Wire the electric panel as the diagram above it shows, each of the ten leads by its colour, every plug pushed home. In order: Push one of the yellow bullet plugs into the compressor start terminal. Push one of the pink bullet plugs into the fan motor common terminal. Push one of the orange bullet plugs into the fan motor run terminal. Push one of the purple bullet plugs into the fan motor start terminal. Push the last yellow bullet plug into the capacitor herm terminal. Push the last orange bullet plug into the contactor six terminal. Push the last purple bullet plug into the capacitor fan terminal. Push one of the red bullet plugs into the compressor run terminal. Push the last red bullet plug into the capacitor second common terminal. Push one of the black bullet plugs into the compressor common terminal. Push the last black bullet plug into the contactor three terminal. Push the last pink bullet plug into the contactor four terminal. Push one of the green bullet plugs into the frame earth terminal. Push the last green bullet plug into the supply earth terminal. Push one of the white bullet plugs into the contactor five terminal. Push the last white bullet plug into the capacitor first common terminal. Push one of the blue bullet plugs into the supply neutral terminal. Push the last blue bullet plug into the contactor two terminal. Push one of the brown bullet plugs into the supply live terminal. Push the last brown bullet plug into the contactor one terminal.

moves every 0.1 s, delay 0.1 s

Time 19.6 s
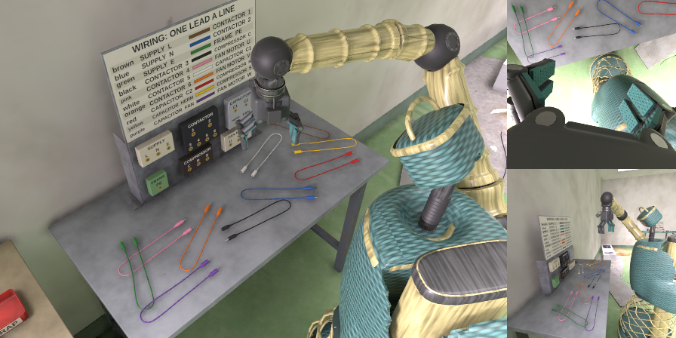C546 R510686452501600500598499517112e617652503

hold
B500500497
B500500490
B500500480
B500500470
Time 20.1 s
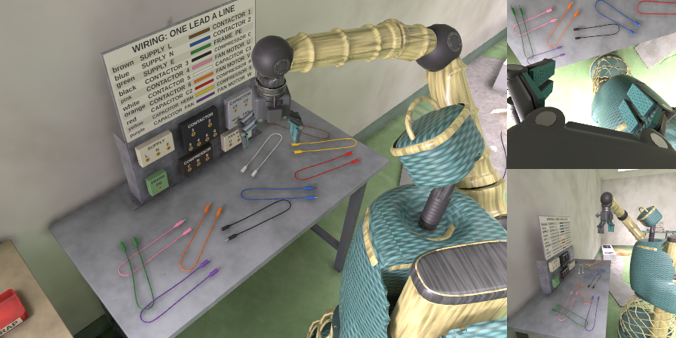C546 R511686455501600500599499514112e620652503

B500500461
R501500501 B500500453
B500500445
B500500437
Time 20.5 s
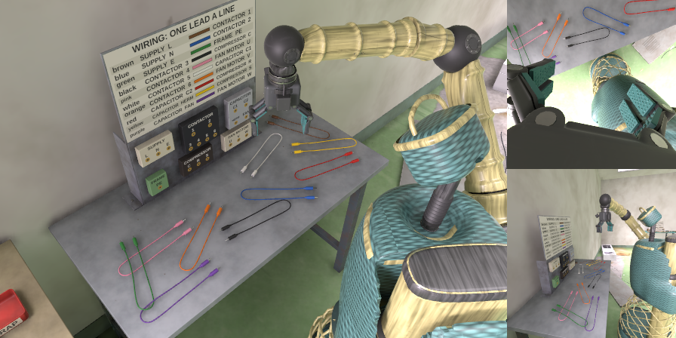C546 R522686470501600500600499498112e634652500

B500500431
B500500426
B500500423
B500500420
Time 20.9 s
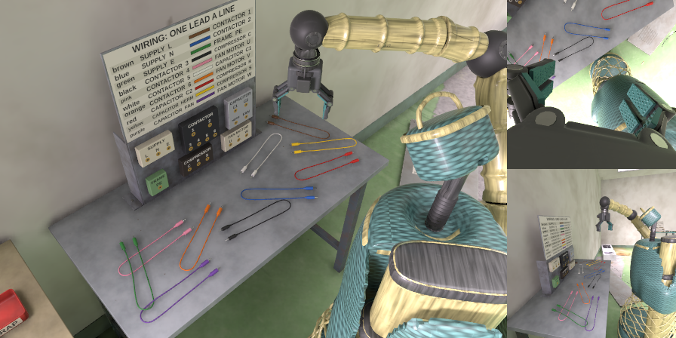C546 R539686487501600500597499476112e655652492

B500500419
B500500419
B500500420
B500500423
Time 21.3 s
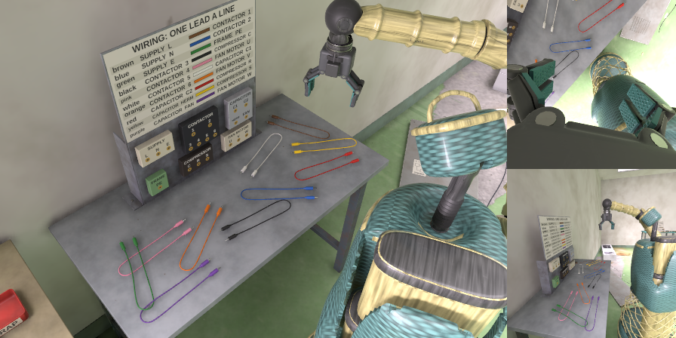C546 R559686500501600500590499456112e676652478

B500500427
B500500433
B500500438
B500500445
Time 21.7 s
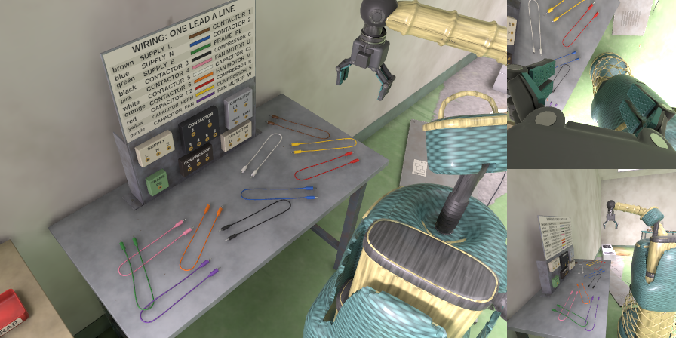C546 R581686508501600499579499438112e690652462

B500500454
B500500463
R499500500 B500500472
B500500481
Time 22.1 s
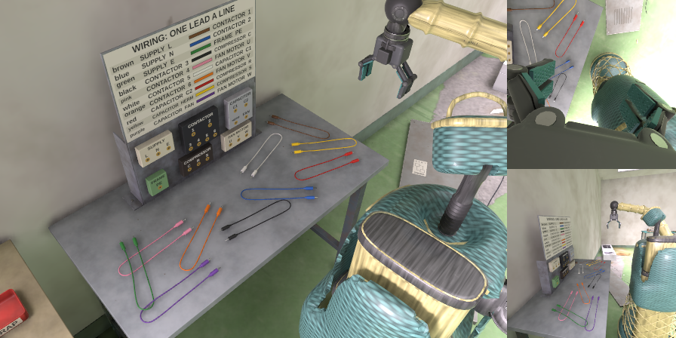C546 R594686510500600499571499430112e697652452

R499500500
B495500498
B483500501
B470500501
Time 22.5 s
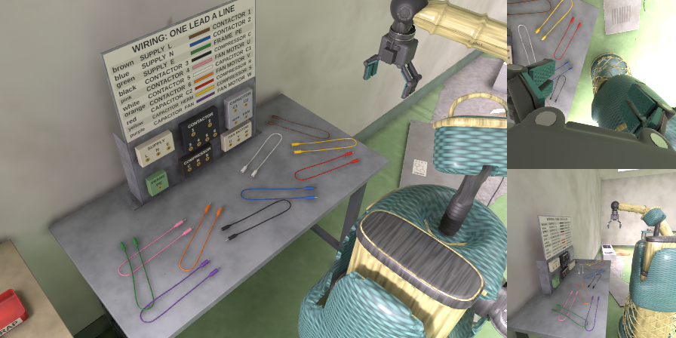C546 R594687509500600499570499428112e695652449

B458500501
R498499499 B448500501
B442500501
B439500501
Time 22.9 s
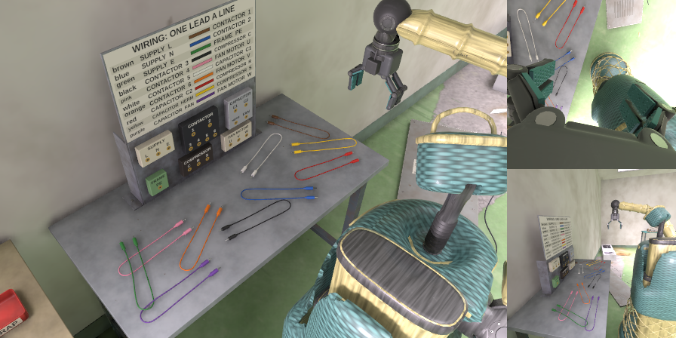C546 R577686493501600499570499429112e680652434

B439500501
B443500501
B450500501
B460500500
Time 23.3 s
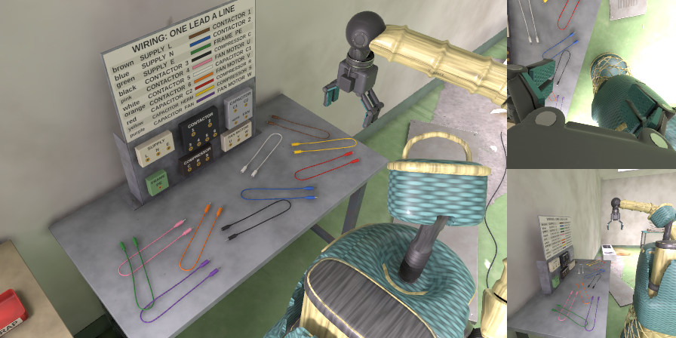C546 R560686476501600500570499429112e662652417

B473500500
B487500500
B496500503
B500500509
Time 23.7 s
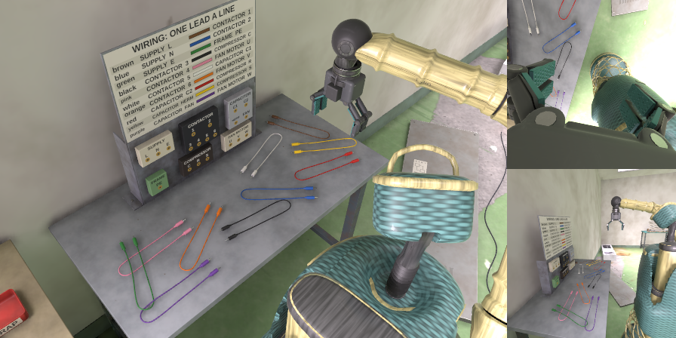C546 R555686471501600500570499429112e657652412

B501500516
B501500523
B500500531
B500500538
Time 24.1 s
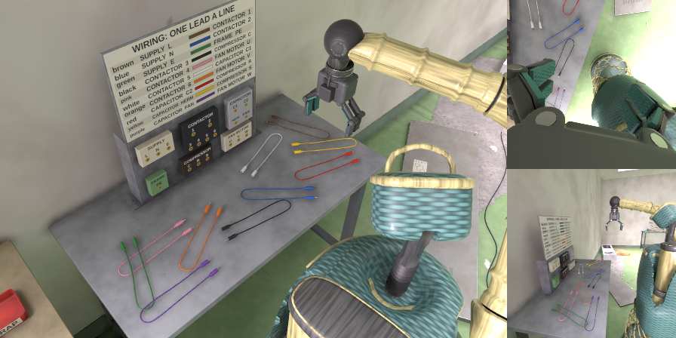C546 R547686470501600500575499434112e653652418

R498500499 B501500544
B501500550
B500500556
B500500562
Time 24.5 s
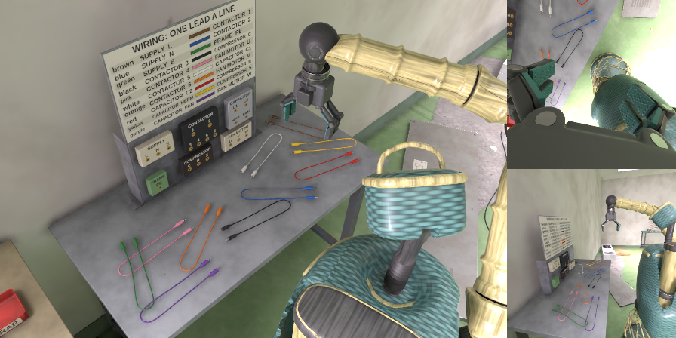C546 R531686465501600500584499446112e644652430

B500500567
B500500571
B500500574
B500500578
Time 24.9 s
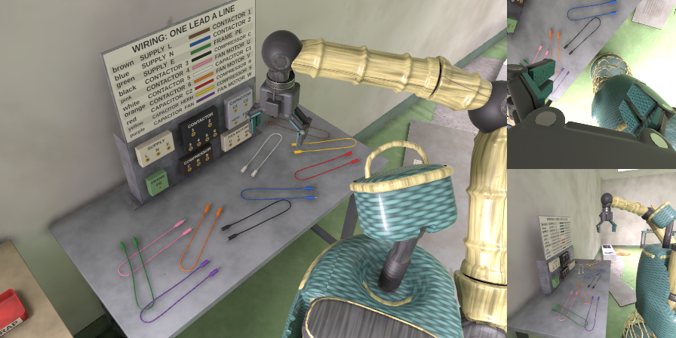C546 R507686454501600500595499467112e628652445

B500500581
B500500582
B500500583
B500500585
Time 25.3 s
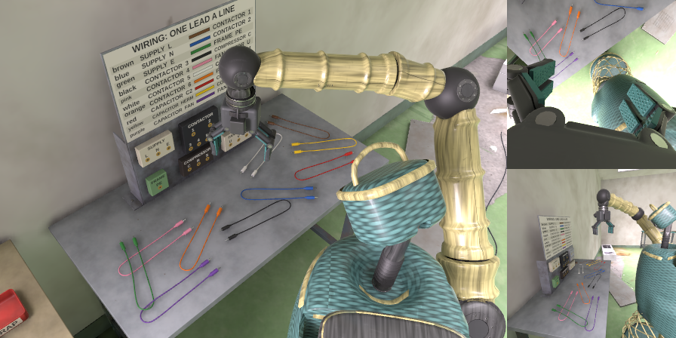C546 R489686438501600500599499489112e606652457

B500500585
B500500584
R500500499 B500500583
B500500580
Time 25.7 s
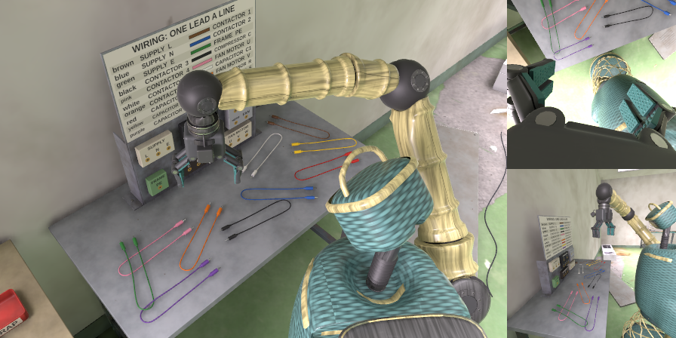C546 R472686416501600500599499514112e580652463

B500500578
B500500574
B500500570
B500500566
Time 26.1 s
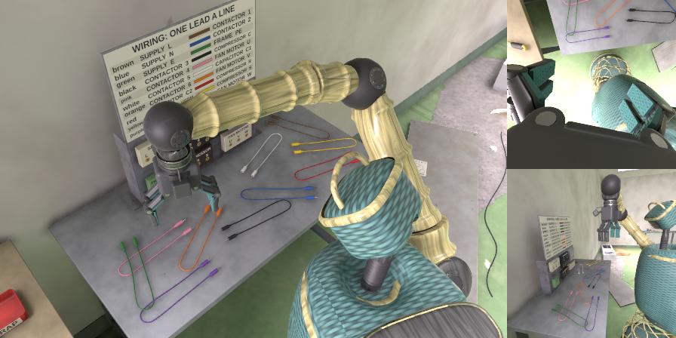C546 R462686393501600500593499536112e557652463

B500500561
R500500501 B500500556
B500500550
B500500544
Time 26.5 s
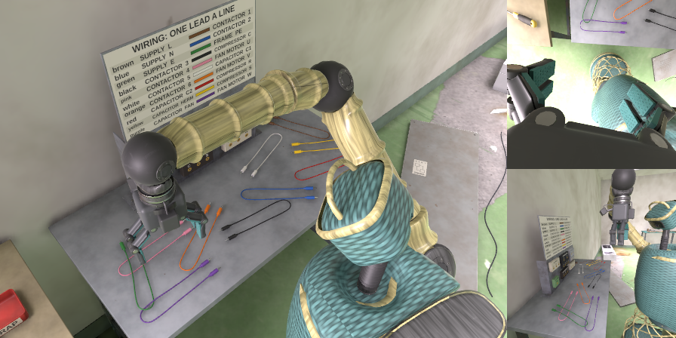C546 R458686374501600501586499551112e540652460

B500500537
B500500530
B500500523
B500500516
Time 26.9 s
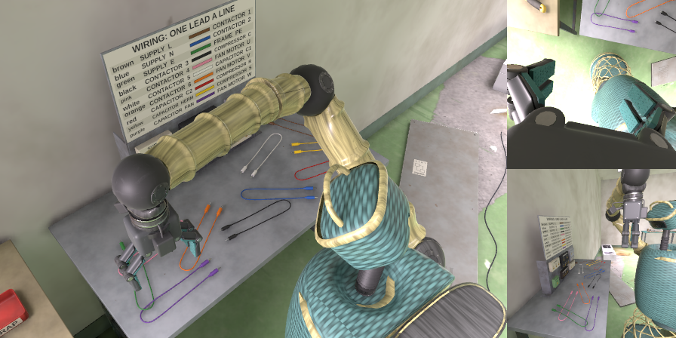C546 R457686364501600501581499559112e530652457

R500500501 B500500508
hold
hold
hold
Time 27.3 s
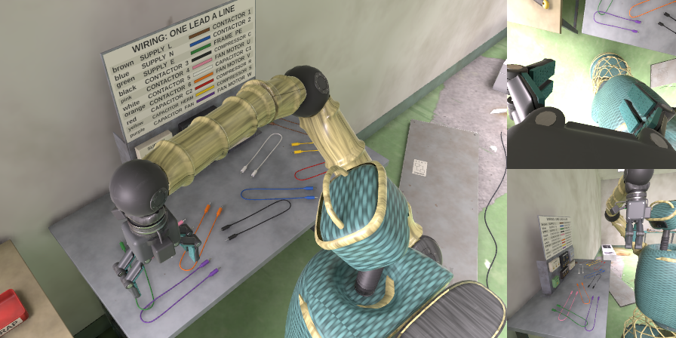C546 R457686362501600501580499560112e529652457

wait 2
R499500500500501501500
R496501501500501502500
R494501502501502504500
R491501503501503506500
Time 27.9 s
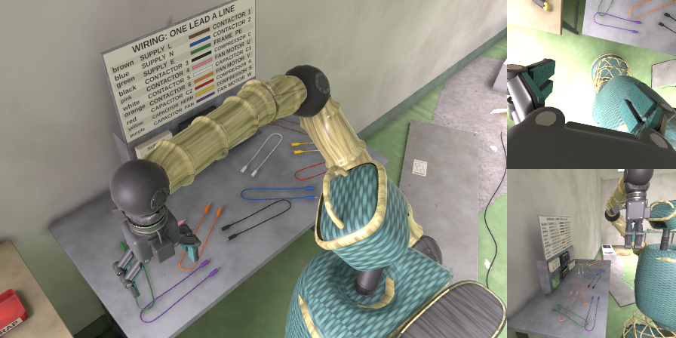C546 R456687363498600501580501559112e530652457

R490501503501504508500
R487501504501504509500e511491499
R484500505501504511500e514490498
R482499506502505513500e515490498
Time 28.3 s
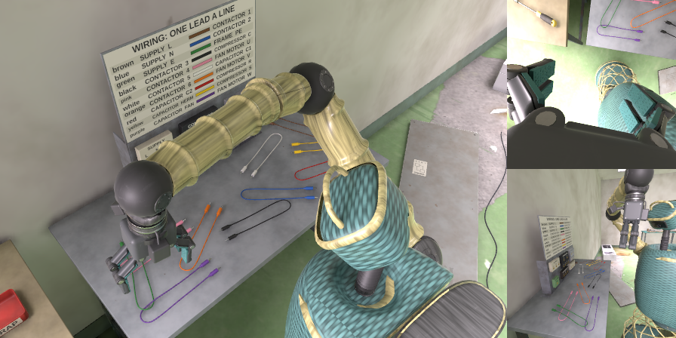C546 R451687365487599503583509555112e534648456

R480498508502505515500e515490499
R478495510502505516500e518488499
R477493512502505518500e520487499
R476490512502504519500e522487499
